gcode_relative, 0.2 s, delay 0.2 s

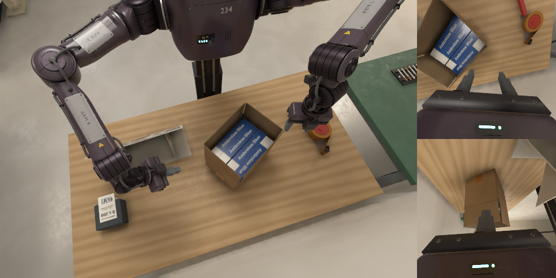R 511 -212 308, -20 68 -71, -96 -28 0, 0. L 470 220 429, 1 0 -100, 24 97 0, 56. Base. Camera 721 -107 1069, -38 4 -92, 17 99 -3

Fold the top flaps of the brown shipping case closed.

T1 G91 G1 X-0.4 Y0.1 Z0.2 A0.0 B0.0 C0.0 S0.1
T2 G91 G1 X-0.5 Y0.2 Z0.2
M100 (base) -6.5 -12.5 4.5
